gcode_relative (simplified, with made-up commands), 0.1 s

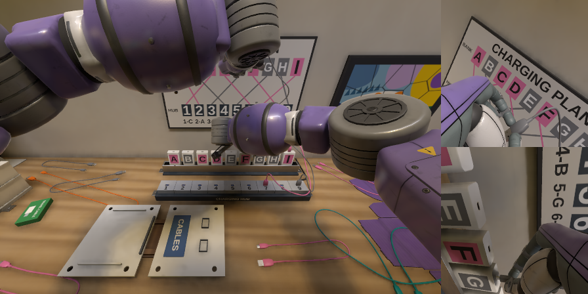R 699 -150 124, 7 -78 -62, 100 2 9, 0, tips 15 41 124, 16 58 125, 6 45 63, -10 43 56. L 651 -82 395, 67 -61 -42, -67 -74 0, 4, tips 17 -33 107, 18 -59 107, 6 -45 63, -10 -43 56. Base. Head 0 33. Camera 199 0 443, 84 0 -54, 0 -100 0

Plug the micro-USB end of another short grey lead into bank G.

T1 G91 G1 X0.1 Y-0.1 Z2.3
T2 G91 G1 X0.0 Y0.0 Z0.0 A0.0 B0.0 C0.0 S0.0
